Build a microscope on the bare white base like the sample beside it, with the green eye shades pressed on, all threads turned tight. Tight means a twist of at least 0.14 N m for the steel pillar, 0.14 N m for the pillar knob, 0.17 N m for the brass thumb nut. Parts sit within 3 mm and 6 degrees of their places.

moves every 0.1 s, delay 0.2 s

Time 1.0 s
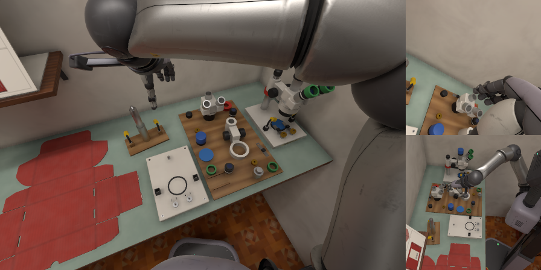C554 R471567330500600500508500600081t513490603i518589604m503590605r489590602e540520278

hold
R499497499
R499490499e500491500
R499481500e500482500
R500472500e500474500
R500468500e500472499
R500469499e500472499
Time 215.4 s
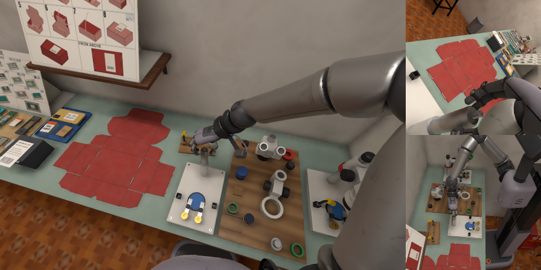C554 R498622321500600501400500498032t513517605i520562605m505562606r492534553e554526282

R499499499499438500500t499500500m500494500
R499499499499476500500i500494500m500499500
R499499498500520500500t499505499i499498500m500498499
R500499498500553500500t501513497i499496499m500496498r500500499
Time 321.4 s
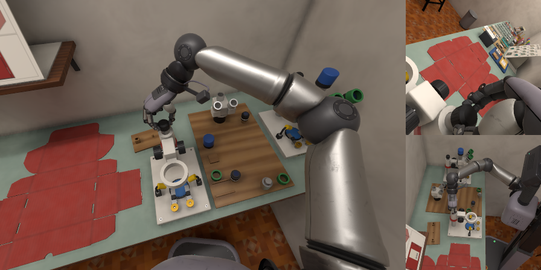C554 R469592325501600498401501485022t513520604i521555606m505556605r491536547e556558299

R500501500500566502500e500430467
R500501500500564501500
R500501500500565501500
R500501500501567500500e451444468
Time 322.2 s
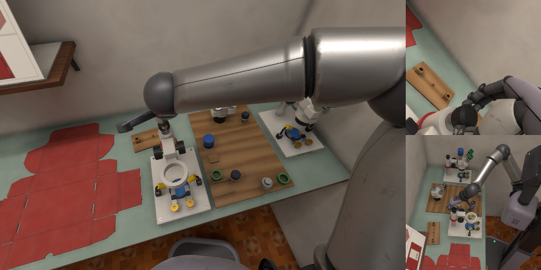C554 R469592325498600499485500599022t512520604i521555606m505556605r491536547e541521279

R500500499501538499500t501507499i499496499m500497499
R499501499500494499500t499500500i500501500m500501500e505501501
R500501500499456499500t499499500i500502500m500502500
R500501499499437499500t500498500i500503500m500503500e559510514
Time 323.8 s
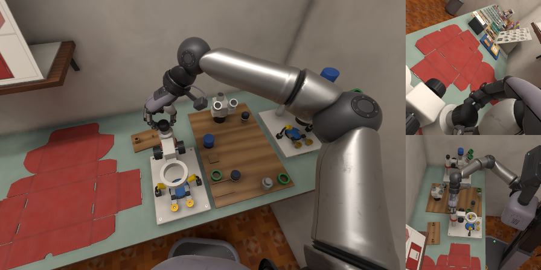C554 R469592325501600500408501462026t512520604i520559606m505559606r491534555e552558300

R500500498501530500500t501508498i499494498m500497498r500500499
R501499498500557500500t501512497i499493498m500494498r500500497e541479484
R501499498500566500500m500495498
R500499499500567501500t503512497i499493498m500494498e526456475
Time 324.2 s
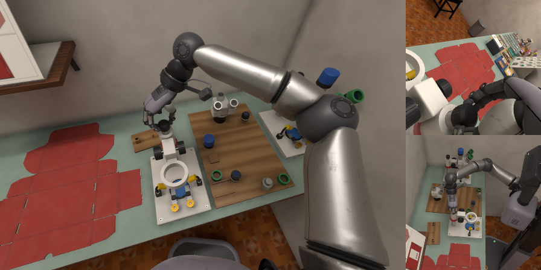C554 R469592325501600500404501472024t511521604i520557605m505557605r491534554e555557299

R499499498501565501500t503514497i499492498m499493498r500500498
R499499498501564502500t503515496i499491498m499492498r500500498
R499499498501564501500r500500498
R499499499501566501500t504515496i499492498r500500498
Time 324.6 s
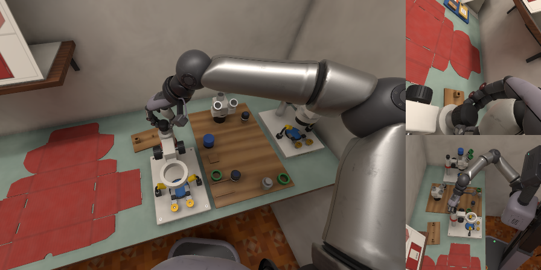C554 R469592325501600500411501546023t511521604i520557605m505557605r491534551e559540290

R499499499501568500500m500493497r500501498
R499499499501569500500e438461472
R499499500502570500500
R499499500502571500500r500501498e434488484
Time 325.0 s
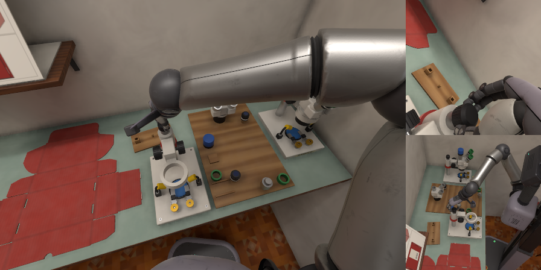C554 R469592324500600498469502595023t511522604i520557605m505557605r491535549e543521279

R499499500502568500500
R499499499501550499500
R499499500501528499500
hold
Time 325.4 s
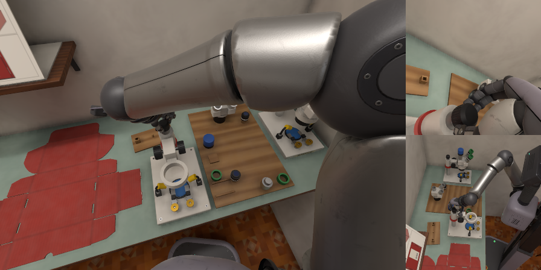C554 R470592325500600500543501590023t511521604i520557605m505557605r491536547e524519275

hold
hold
R499499500500477500500t503510498i499494499m500495499e521497502
R499499500500455500500t501504499i500498499m500498499
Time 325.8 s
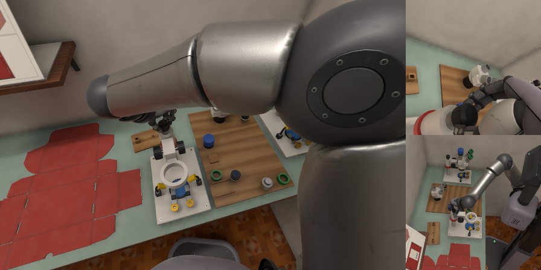C554 R469592325500600500552500586023t512521604i520557605m505557605r491536547e521519274

R500499500500437500500t500499500i500501500m500501500e559500509
R499499499500431500500t499498500i500502500m500502500
R499499499500430500500t499497500i500503500m500504500
R499499499500431500500t499496500i500504500m500504500e565533525
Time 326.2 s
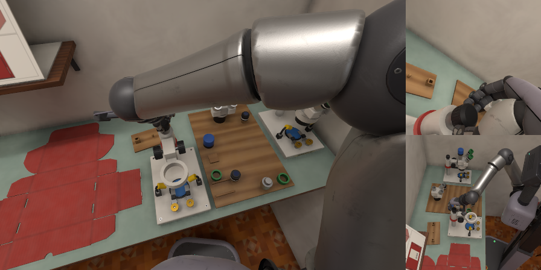C554 R469592325500600499493501600026t512519604i520559605m505558605r491536547e537519277

R500499499501433501500t500496500i500505500m500505500r500499503e560549532
R501500500501435501500t501497500r500498505
R501500501501436501500r500498506e534565533
R500500502501436500500t501502500i500499500m501500500r500499506
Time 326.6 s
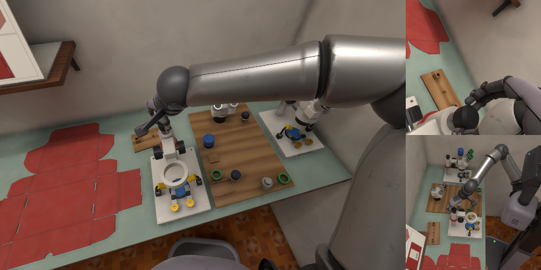C554 R469592324500600499431501572034t511516604i520563605m505563605r491535548e553527284

R500500501500434500500t501505500i500495500m501495500
R500500500500432500500e482551526
R499500499500430501500t500504500i500495500m500495500
R499500499500430501500t500504500i500494500m500495500
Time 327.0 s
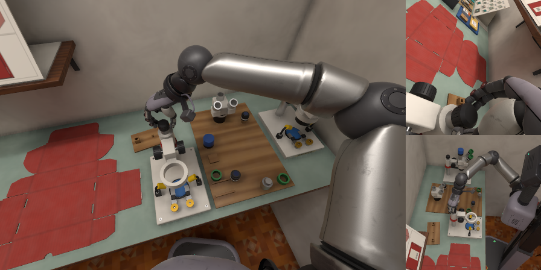C554 R469592325501600500400501495029t513519604i520560605m506560605r492534555e558552296

R499500498500458501500i500499500m499500500
R499499498500502501500t500502500i500497500m500499500e503502500
R501499498501541500500t500509498i499495499m500497499r500500498e532488490
R501499498501561500500t501515496i499492498m500493498
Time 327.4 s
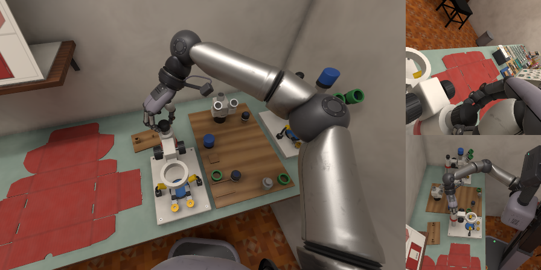C554 R470592325500600499417500444026t513520605i520558606m505558605r491534555e549559301

R500499498501567500500t502516495i499492497m500493497r500500497e534461477
R499499498500566501500t504517495i499489497m499490497
R499499498500565502500r500500498
R498499498501564502500i499490498r500500498e481428462
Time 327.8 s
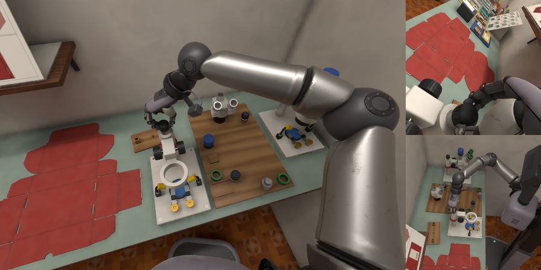C554 R469592325502600500401502517023t511522604i520557605m505557605r491534553e560548294

R498499498501564501500m500492497r500500498
R499499499501566500500
R499499499501568500500r500500498e439452464
R499499500501570500500
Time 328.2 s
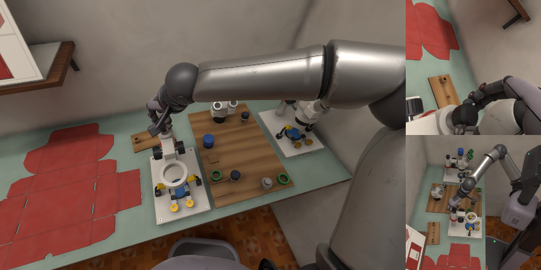C554 R469592324500600499439501579022t511522604i520557606m505557605r492534550e551525282

R499499500502571500500e433482479
R499499500502571500500t505517495r500501498
R499499500502557499500t504511497i499494498m500495498r500501499
R499499500501516499500t501503500i500499500m500499500r500500501e484501497
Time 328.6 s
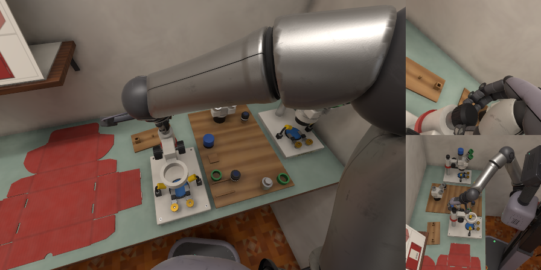C554 R469592325499600499516501599022t511522604i521557606m505557605r492534549e529517274

R499499500501474500500t500499500i500501500m500501500r500499501
R500499500500445500500t500498500i500503500m500502500e552501510
R500499499500434500500t500497500i500504500m500504500
R500500499500431500500t500495500i500506500m500506500r500500501e568522524
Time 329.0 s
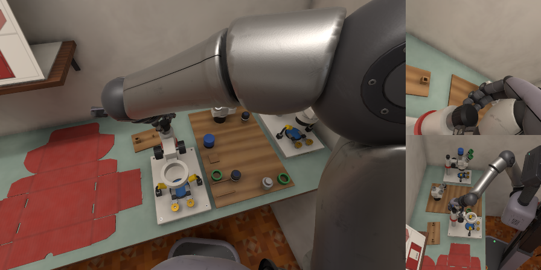C554 R469592325500600500519500598026t512520604i521558606m505558605r492534549e526517273

R500500499500431500500t500495500m500505500r500500503
R500499500501432501500t501497500m500503500r500500504e561552536
R501499501501435501500i499501500r500500504e550563537
R501499502501436501500r500500504
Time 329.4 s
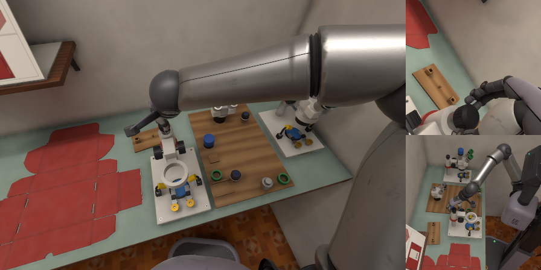C554 R469592324501600499435501576037t512515604i521564606m505564605r492533551e552527283

R501500501501436500500t501503500i499496500m500497500
R500500500501434500500t500505500i500494500m500495500e496560530
R499500499500432501500i500494500m500495500
R499500499500430501500t500504500i500494500m500495500
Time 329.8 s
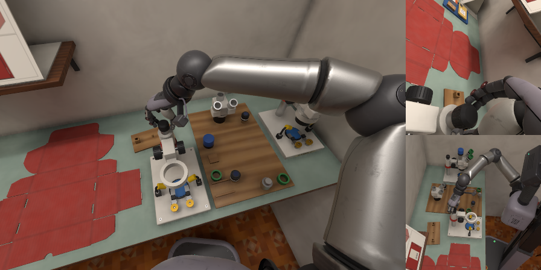C554 R469592325501600500401501511032t513517604i520561606m505562605r491533555e560548294

R499500499500431501500t500504500i500498500m500495500e451528519
R499500499500448501500t500504500m500495500
R500499498500470501500t500501500i500496499m500499500
Rt500507498i500493498m500497498r500500499
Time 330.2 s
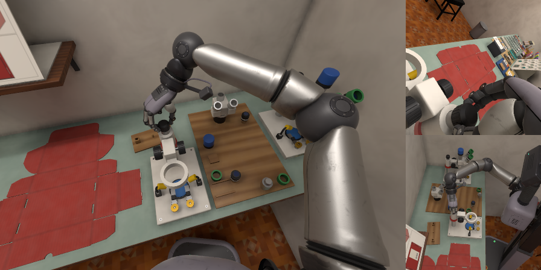C554 R469592325500600500421500439025t513520605i520558606m505557606r491533555e547559301

Rt501512497i499491498m500495498r500500497
R500500499t501513497
Rt501514496m500494498
R500499499500508500500t502516496i499491498m500493498r500500498
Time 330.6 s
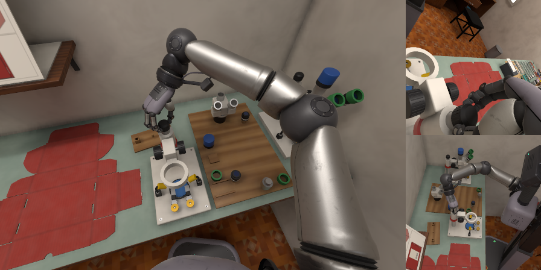C554 R469592324500600500427499431023t512521604i520557606m505557605r491533553e544560301

R500499499500529499500m500493497r500500498
R500500499500550499500r500500498e542485488
R500500499501564500500i498491497r500500498
R500499499501568501500e539465477
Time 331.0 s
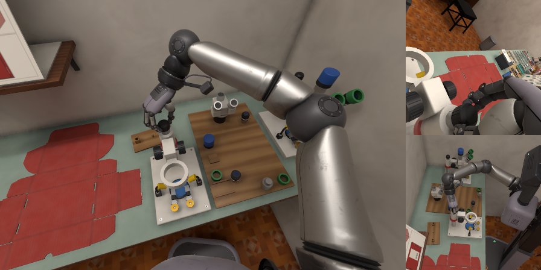C554 R469592325501600500412501453022t512521604i521556606m505556605r492533551e551558300

R500499499500567501500r500501498
R499499499500565502500
R499499499500564501500
R499499498501564501500
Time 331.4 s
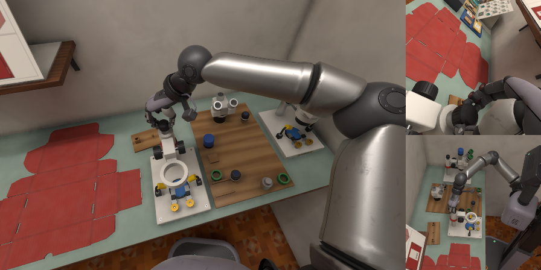C554 R469592325501600500402501520022t512522604i520556605m505557605r491534549e560548295

R499499499500565501500r500501499e452437460
R499499499501568501500
R500499500501570500500e435464468
R500499500501571500500
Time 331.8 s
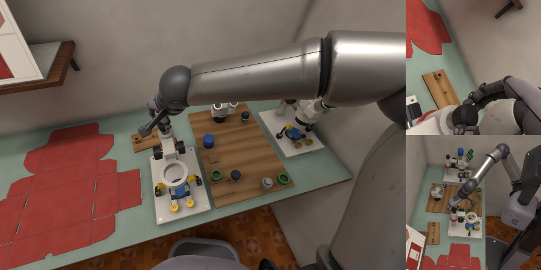C554 R469592324500600499451501587022t511522604i520556605m505557605r491535548e547521279

R500499500501571500500
R499499500501565500500t503513496i499493498m500494498r500501499e442503492
R499499500501529500500t501505499i499497499m500498499e477505501
R500500500501484500500t500499500i500501500m500501500r500499500
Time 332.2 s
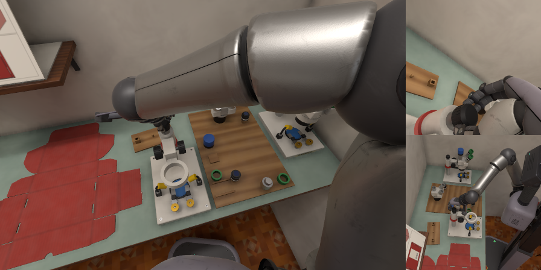C554 R470592325500600500530501595022t512521604i520556605m505557605r491536547e525516272

R500499499500450500500t500498500i500502500m500502500r500499501e548500511
R500499498500435500500t500498500i500504500m500504500
R500500499500431500500t499497500i500505500m500504500e568518523
R500500499500430500500t500496500i500506500m500505500r500499503
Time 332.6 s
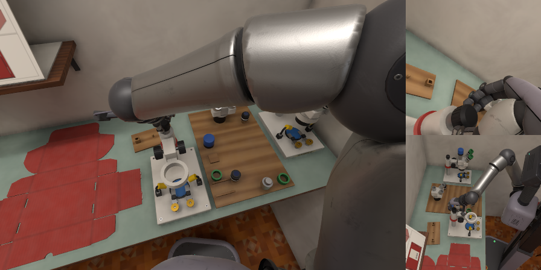C554 R469592325500600500496500600028t512519604i520559605m505559605r491535548e534517275

R500500499500432500500t501496500i500504500r500499505e564548534
R500500500501434501500t501498500r500499505
R500500501501436501500r500500505e539568537
R501499502501436501500r500500503
